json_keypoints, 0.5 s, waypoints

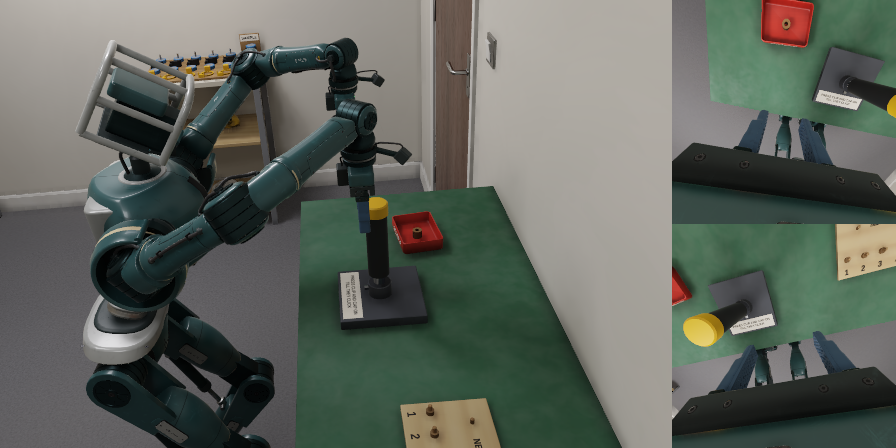R 489 -134 328, 1 0 -100, 1 -100 0, 78. L 470 237 334, 0 0 -100, 1 -100 0, 44. Base. Camera 463 -1280 1015, -2 85 -52, 100 -2 -8
{"right": {"points": [488.2, -133.2, 448.4, 488.7, -84.5, 328.3, 489.3, -182.8, 328.6]}, "left": {"points": [470.6, 237.4, 453.8, 470.3, 205.5, 333.8, 469.9, 269.4, 333.8]}, "base": [0.0, 0.0, 0.000]}

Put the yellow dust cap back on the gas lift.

{"right": {"points": [470.1, -217.3, 451.3, 470.7, -169.0, 331.0, 471.1, -267.3, 331.7]}, "left": {"points": [470.5, 236.6, 453.6, 470.2, 204.9, 333.5, 469.9, 268.8, 333.6]}, "base": [-0.9, 1.1, 0.001]}
